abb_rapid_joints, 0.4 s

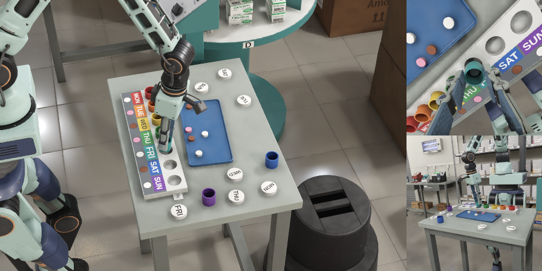R joints -8 36 -23 116 24 42 -2, 415 -64 64, -14 8 -99, -51 -86 0, 34. Torso joints 422. Camera 226 -1313 1329, 16 69 -71, 97 -24 -1
MoveAbsJ [-7.7,36.0,-23.0,116.3,24.4,41.7,-1.9], vmax, fine, tool0;
g_MoveTo 33.5;
Set_torso [421.9];

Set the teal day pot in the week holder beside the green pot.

MoveAbsJ [-7.6,37.3,-22.8,115.4,24.5,41.4,-1.6], vmax, fine, tool0;
g_MoveTo 28.3;
